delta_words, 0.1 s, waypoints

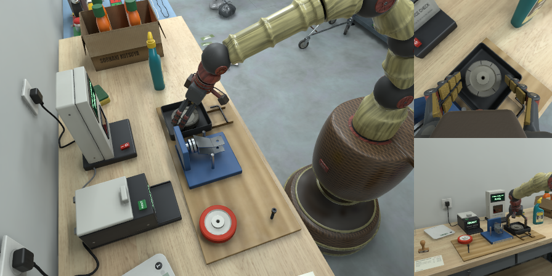R -95 697 702, -38 91 19, 44 0 90, 110. Camera 754, -3 77 64, 100 3 0

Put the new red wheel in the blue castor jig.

R right 25 up 70 near 28 ccw 6 tipright 2 open 6
